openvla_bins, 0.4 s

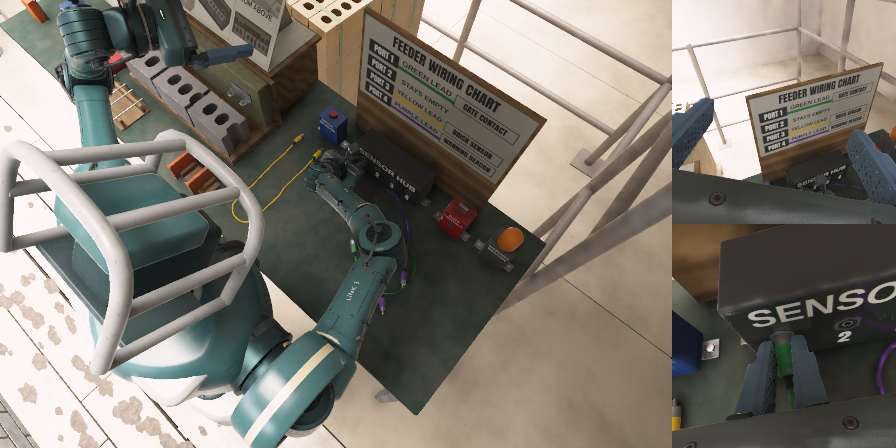R 64 -174 1181, 51 -29 81, 75 61 -25, 14. L -166 -328 666, 86 -31 39, 38 92 -10, 110. Base. Camera 1071, 0 -40 -92

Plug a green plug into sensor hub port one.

128 128 128 128 129 129 83 128 128 128 128 128 128 255 128 128 128
